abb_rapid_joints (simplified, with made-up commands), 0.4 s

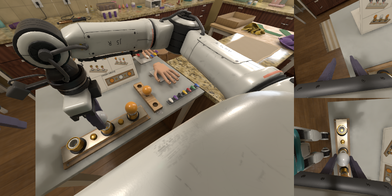R joints 93 13 -82 103 -85 98 11, 369 8 991, -1 0 -100, 98 -18 0, 50. L joints 84 58 -75 114 -107 92 43, 500 278 990, 33 7 -94, -17 -98 -14, 57. Torso joints 368. Base. Head -32 52. Camera 134 -40 1330, 53 -33 -78, -53 -85 0
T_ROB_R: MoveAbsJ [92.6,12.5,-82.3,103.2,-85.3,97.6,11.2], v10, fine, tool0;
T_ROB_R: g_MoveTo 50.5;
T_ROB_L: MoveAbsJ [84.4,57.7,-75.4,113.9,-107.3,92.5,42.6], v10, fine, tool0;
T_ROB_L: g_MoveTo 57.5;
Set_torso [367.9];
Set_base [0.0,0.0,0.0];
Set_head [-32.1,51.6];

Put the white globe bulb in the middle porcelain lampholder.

T_ROB_R: MoveAbsJ [91.4,12.9,-83.5,104.3,-87.4,96.2,11.1], v40, fine, tool0;
T_ROB_R: g_MoveTo 45.6;
Set_base [-0.1,0.0,0.0];
